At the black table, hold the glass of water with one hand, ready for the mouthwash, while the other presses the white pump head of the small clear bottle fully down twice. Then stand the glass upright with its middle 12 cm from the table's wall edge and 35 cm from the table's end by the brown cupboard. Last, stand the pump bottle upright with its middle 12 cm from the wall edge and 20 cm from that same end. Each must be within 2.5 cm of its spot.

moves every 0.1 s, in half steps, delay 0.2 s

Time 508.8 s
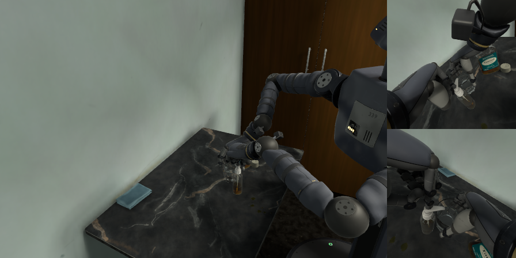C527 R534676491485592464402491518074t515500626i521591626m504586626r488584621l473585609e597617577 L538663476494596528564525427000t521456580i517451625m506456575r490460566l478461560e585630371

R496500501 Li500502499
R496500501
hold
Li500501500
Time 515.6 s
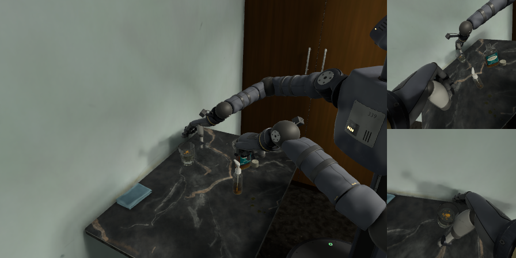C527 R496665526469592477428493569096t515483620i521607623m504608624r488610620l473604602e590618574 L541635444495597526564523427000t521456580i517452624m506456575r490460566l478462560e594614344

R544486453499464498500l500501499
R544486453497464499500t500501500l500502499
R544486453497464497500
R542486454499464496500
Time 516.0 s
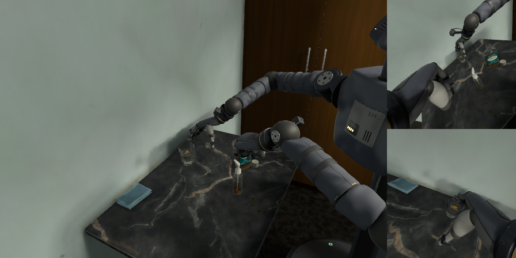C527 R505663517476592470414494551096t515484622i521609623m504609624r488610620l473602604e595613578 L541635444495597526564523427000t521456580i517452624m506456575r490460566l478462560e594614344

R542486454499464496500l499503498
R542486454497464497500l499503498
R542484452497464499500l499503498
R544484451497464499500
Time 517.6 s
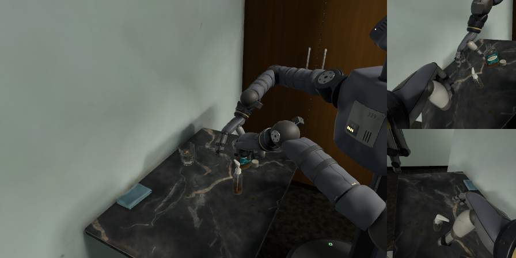C527 R535653485512592462404500470096t515485621i521609622m504609624r488610620l472607600e596608579 L541635444495597526564523427000t521456580i517452624m506456575r490460566l478462560e594614344

R503520490t500511503i500489503m500488501r500488502l501492505
R506544483m500488501r500488501
R508562476t500508502m500489501r500488500l500493504
R507568474i500489500m500487500r500489500l500497502
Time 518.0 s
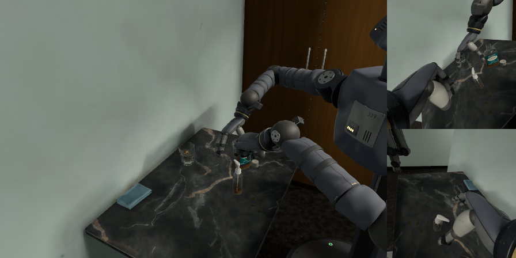C527 R536656484512592462404500471095t515491623i521601625m504601625r488602622l472602604e595610578 L541635444495597526564523427000t521456580i517452624m506456575r490460566l478461560e594614344

R508558476t500505500i500488500m500488500r500488500l500498501
R508544482t500512500i500489500m500488500r500488500l500492503
R505524490t500511500i500488500m500488500r500488500l500489503
Rt500511500i500489500m500495500r500495500l500487502
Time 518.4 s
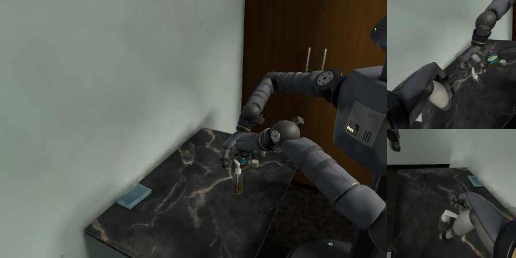C527 R537669478512592462404500470073t515499625i521588625m504586625r488587622l472596607e593617575 L541635444495597526565523427000t521456580i517452624m506456575r490460566l478462560e594614344

Rt500511500i500495500m500495500r500495500l500491500
Rt500505500m500499500l500494499
Rt500503500i500497500m500496500
Ri500498500m500499500l500501499
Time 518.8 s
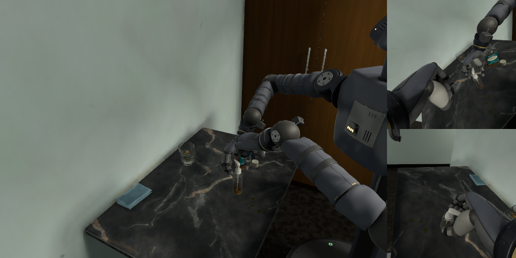C527 R538671478512592462404500471048t515514625i521578625m504577625r488577622l473579610e592618575 L541635444495597526564523427000t521456580i517452624m506456575r490460566l478462560e594614344

Rt500503500l500500499
R502498499t500511498i500495499m500498499
Rt500502500i500499500m500499500
Rt499500500i500501500m500501500
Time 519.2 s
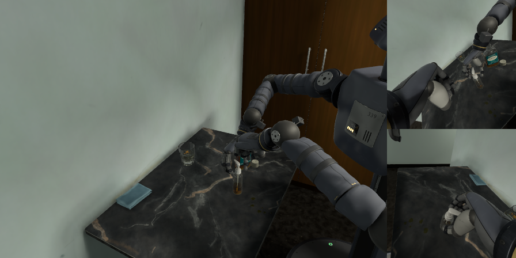C527 R538671478512592462404500471044t515516625i521575625m504575625r488576622l473578609e592618575 L541635444495597526564523427000t521456580i517452624m506456575r490460566l478462560e594614344

Rt500497501m500501501
Rm500501500
Rt500505500i500495500m500495500r500495500l500494500
Ri500495500
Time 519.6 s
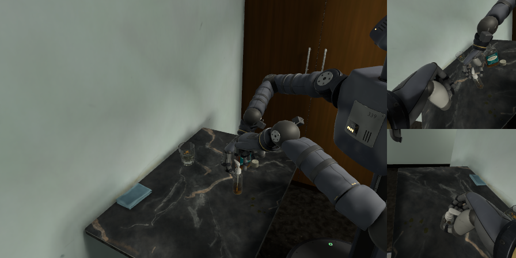C527 R538671478512592462404500471042t515518624i521575625m504575625r488576622l473578609e592618575 L541635444495597526564523427000t521456580i517452624m506456575r490460566l478462560e594614344

Rt500506500i500495500m500495500r500495500l500494500
Rt500505500i500495500m500495500r500495500l500495500
Rt500504500i500495500m500495500r500495500l500495500
Rt500505500i500495500m500495500r500495500l500495500
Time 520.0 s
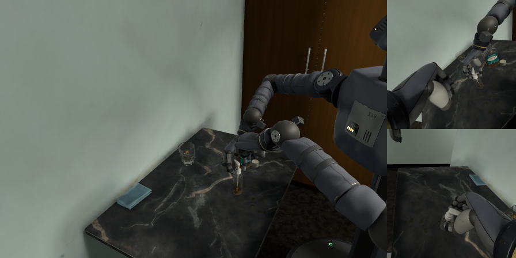C527 R538671478512592462404500471031t515524625i521569625m504570625r488570622l473571609e592618575 L541635444495597526564523427000t521456580i517452624m506456575r490460566l478461560e594614344

Rt500505500i500495500m500495500r500495500l500495500
Rt500505500i500495500m500495500r500495500l500496500
Rt500499500i501500500m500495500r500495500l500496500
Rt500502500i500498500m500499500r500494500l500495500
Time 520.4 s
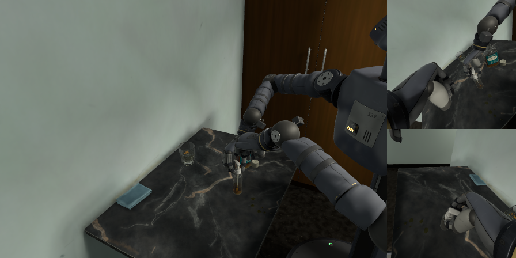C527 R538671478512592462404500471020t515529625i521564626m504563625r488564622l473565609e592618575 L541635444495597526564523427000t521456580i517452624m506456575r490460566l478462560e594614344

Rt501510497i500495498m500499499
Rt501516496i499492498m500498499
Rt501515496
Ri499491497m500496498
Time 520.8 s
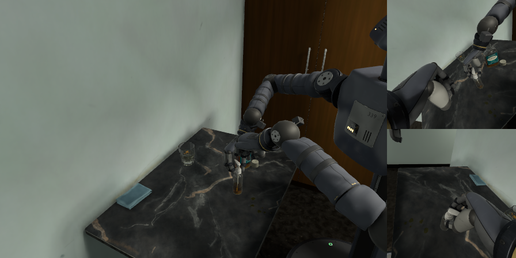C527 R538671478512592462404500471018t515530625i521563626m504562625r488557622l472559609e592618575 L541635444495597526564523427000t521456580i517452624m506456575r490460566l478462560e594614344

R498490507500504500500
R496472519500512500500t501514496i500490497
R489458534500520500500
R484458553500528500500t502515495
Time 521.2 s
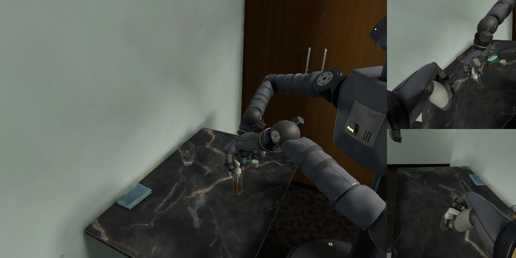C527 R537669479511592462404500473017t515531625i521564625m504562625r488557622l472559609e593616576 L541635444495597526564523427000t521456580i517452624m506456575r490460566l478462560e594614344

R477468575502534499500t502517495i499489497m500495499
R472480590502536499500t503518494i499488496m500495498
R469488599502536499500m500494498
R468492602502538499500
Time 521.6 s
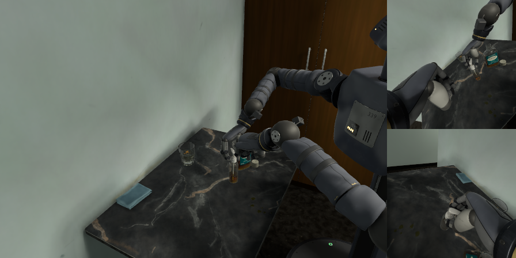C527 R532661494502592461400501497017t515531624i521564626m504562625r488557622l472559609e600606581 L541635444495597526564523427000t521456580i517452624m506456575r490460566l478462560e594614344

R466496603502538499500
R466498603502538499500
R468498602502538499500
R468498602502538499500
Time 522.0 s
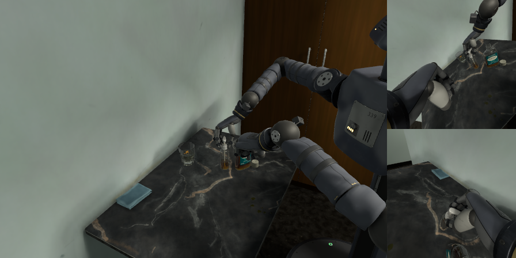C527 R526660513493592462402501521016t515531624i521564626m504562625r488557622l472559609e608596584 L541635444495597526564523427000t521456580i517452624m506456575r490460566l478462560e594614344

R466500603502538499500
R466502603503538501500
R467504600503536501500
R467506600502536499500
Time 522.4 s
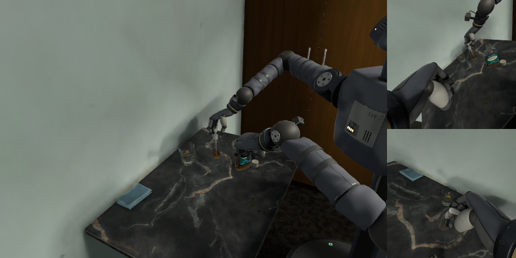C527 R517661538482593467414501551016t515531624i521564626m504562625r488557622l472559609e612592585 L541635444495597526564523427000t521456580i517452624m506456575r490460566l478462560e594614344

R469508598502538499500
R469512593502536499500
R473520581502530499500
R481532556502522499500
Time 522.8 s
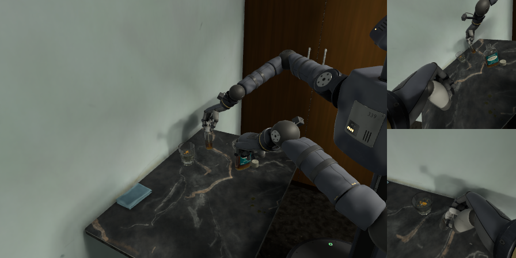C527 R511662557475593473428501569016t515531624i521564626m504562625r488557622l472559609e611593585 L541635444495597526564523427000t521456580i517452624m506456575r490460566l478462560e594614344

R489538534503512501500
R497534514501506502500
R500524504
hold
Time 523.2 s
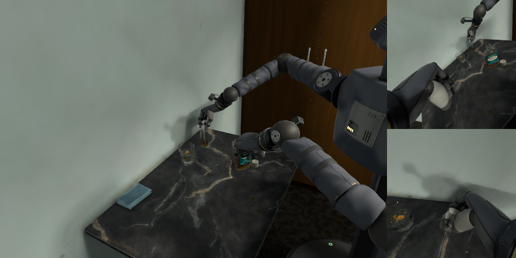C527 R507670568471593477438500579016t515531624i521564626m504562625r488557622l472559609e608597584 L541635444495597526564523427000t521456580i517452624m506456575r490460566l478462560e594614344

hold
hold
hold
Rt501510497i499493498m500497499
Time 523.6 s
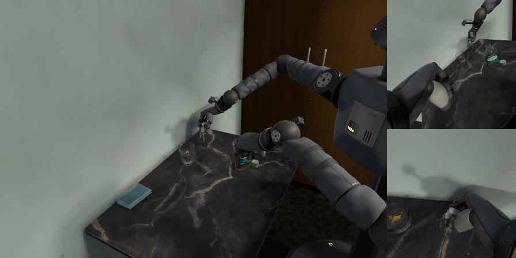C527 R507671568471593477439500579016t515531624i521564626m504562625r488557622l472559609e608597584 L541635444495597526564523427000t521456580i517452624m506456575r490460566l478462560e594614344

Rt500501500i500499500m500499500
Rt500499500i500501500m500501500r500502500l500501500
Rt500498500i500503500m500503500r500503500l500503500
Rt500497500i500504500m500504500r500504500l500505500
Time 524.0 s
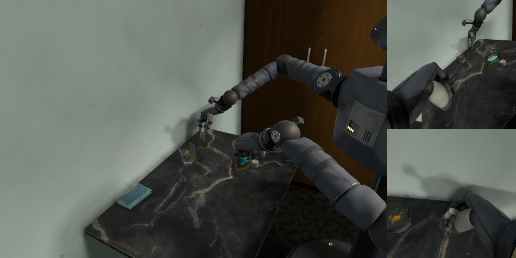C527 R507671568471593477439500579018t515530625i521564626m503562625r488557622l472559609e608597584 L541635444495597526564523427000t521456580i517452624m506456575r490460566l478462560e594614344

Rt500494500i500507500m500508500r500510500l500509500
Rt500486500i500513500m500515500r500518500l499515501
Rl500515501
Rr500511500l500512500
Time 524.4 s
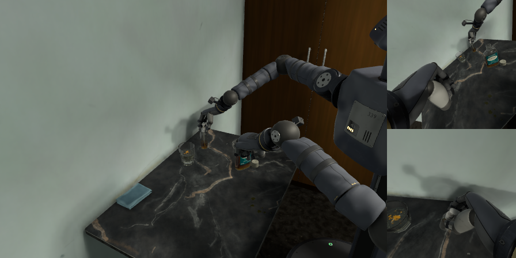C527 R507671568471593477439500579030t515525625i521571626m503569625r488565622l472567609e608597584 L541635444495597526564523427000t521456580i517452624m506456575r490460566l478462560e594614344

hold
hold
Rm501500500
R505488502
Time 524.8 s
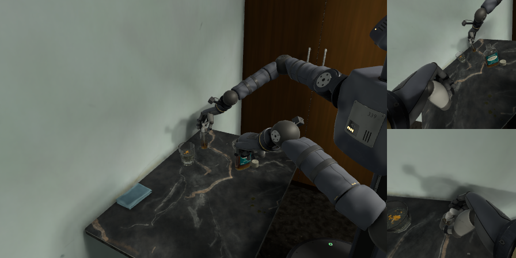C527 R507671568471593477439500579050t515514625i521580626m503579625r488580622l472582609e608597584 L541635444495597526564523427000t521456580i517452624m506456575r490460566l478461560e594614344

R512464508
R520436514
R527416515e543452507
R536408510
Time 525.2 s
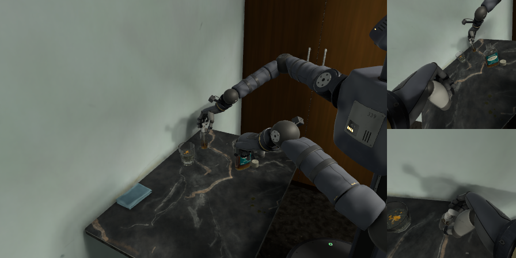C527 R509666569471593477439500579051t515514625i521580626m504579625r488580622l472582609e611592585 L541635444495597526564523427000t521456580i517452624m506456575r490460566l478462560e594614344

R540408498
R541420489
R535436485
R525456486
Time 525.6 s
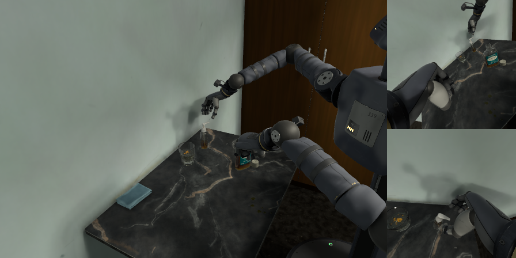C527 R517646570471593478439500579051t515514625i521580626m504579625r488580622l472582609e622582585 L541635444495597526564523427000t521456580i517452624m506456575r490460566l478462560e594614344

R511478494
hold
hold
hold
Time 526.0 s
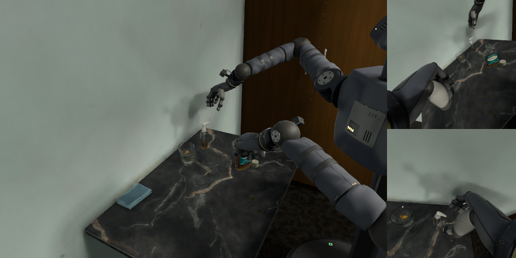C527 R521640568471593477439500579051t515514625i521580626m504579625r488580622l472582609e625578585 L541635444495597526564523427000t521456580i517452624m506456575r490460566l478462560e594614344

hold
hold
hold
hold
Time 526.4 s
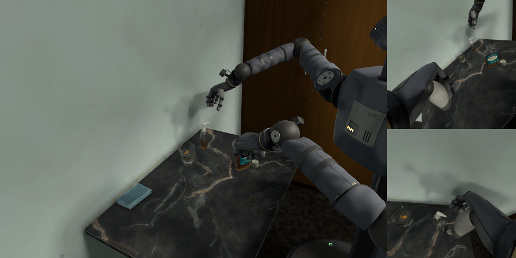C527 R521640568471593477439500579051t515514625i521580626m504579625r488580622l472582609e625578585 L541635444495597526564523427000t521456580i517452624m506456575r490460566l478462560e594614344

hold
hold
hold
hold
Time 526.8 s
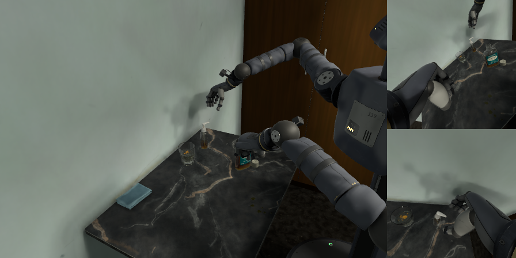C527 R520640568471593477439500579051t515514625i521580626m504579625r488580622l472582609e625578585 L541635444495597526564523427000t521456580i517452624m506456575r490460566l478462560e594614344

hold
hold
hold
hold
